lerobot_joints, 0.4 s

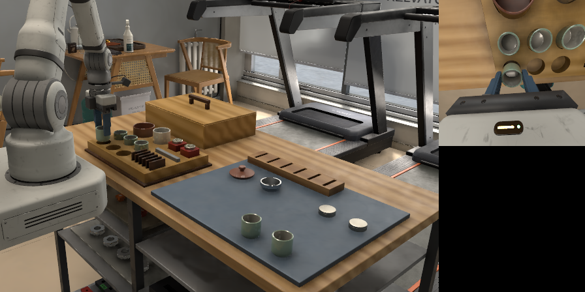R joints -42 26 128 0 26 43, 365 271 77, 0 0 -100, -3 -100 0, 43. Torso joints 504. Base. Camera -321 -987 554, 64 68 -35, 73 -68 2
{"j1.pos": -41.6, "j2.pos": 26.3, "j3.pos": 127.6, "j4.pos": 0.3, "j5.pos": 26.0, "j6.pos": 43.1, "grip.pos": 39, "t1.pos": 504.5, "forward.pos": 0.0, "left.pos": 0.0, "turn_left.pos": 0.0}

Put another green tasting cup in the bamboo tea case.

{"j1.pos": -41.8, "j2.pos": 28.3, "j3.pos": 127.5, "j4.pos": -0.9, "j5.pos": 24.2, "j6.pos": 44.4, "grip.pos": 35, "t1.pos": 504.5, "forward.pos": 0.0, "left.pos": 0.0, "turn_left.pos": 0.0}
